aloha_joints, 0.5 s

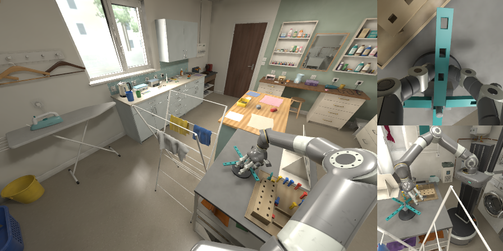R joints 52 54 50 89 -63 74 -117, 618 -183 991, -7 5 -100, -28 96 7, 13, tips 0 -18 175, 30 101 174, 0 18 177, -30 94 176. Torso joints 853. Base. Camera 27 169 1739, 80 12 -58, 14 -99 0
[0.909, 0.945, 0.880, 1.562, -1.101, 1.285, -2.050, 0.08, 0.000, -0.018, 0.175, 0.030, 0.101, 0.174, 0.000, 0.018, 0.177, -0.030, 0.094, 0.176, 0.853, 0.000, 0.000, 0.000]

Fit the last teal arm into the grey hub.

[0.866, 0.967, 0.846, 1.530, -1.118, 1.317, -2.047, 0.00, 0.000, 0.010, 0.161, 0.030, 0.101, 0.174, 0.000, -0.028, 0.148, -0.030, 0.095, 0.176, 0.853, 0.000, 0.000, 0.000]
